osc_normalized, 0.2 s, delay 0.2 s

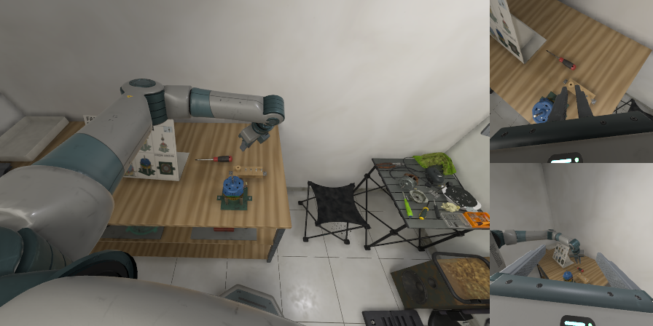R 442 -312 1435, 35 93 -7, 89 -36 -27, 128. L 659 172 1079, 23 38 -90, 85 -52 0, 19. Base. Head 16 51. Camera 129 19 1643, 61 18 -77, 28 -96 0

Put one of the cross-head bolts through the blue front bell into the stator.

[0.000, 0.000, 0.000, 0.000, 0.000, 0.000, -1.00, 0.059, -0.114, -0.154, -0.171, 0.030, 0.297, 0.70, 0.000, 0.000, 0.000, 0.000, 0.000]
